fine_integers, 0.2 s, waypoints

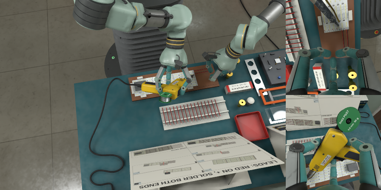R 527 17 156, 67 -19 -72, -51 -82 -27, 63, tips 0 -42 146, 33 19 146, -34 20 146. L 449 222 43, 5 -27 -96, -93 -36 6, 13, tips 0 15 132, 13 -8 133, -13 -8 133. Base. Camera 859 -129 951, -38 5 -92, 18 98 -2
52693,1691,15560,-27142,9377,-11636,6345,0,-4156,14606,3327,1855,14641,-3403,2013,14593,44927,22192,4292,24216,-16454,2869,1348,0,1464,13249,1267,-771,13267,-1264,-760,13258,0,0,0

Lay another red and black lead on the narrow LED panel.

52243,1723,15588,-27163,9369,-11640,4866,100,-1248,13704,512,-1040,12942,-1904,926,14094,49029,22445,4510,27582,-11638,2036,1312,0,1523,13315,1254,-771,13273,-1238,-754,13244,-2,1,0
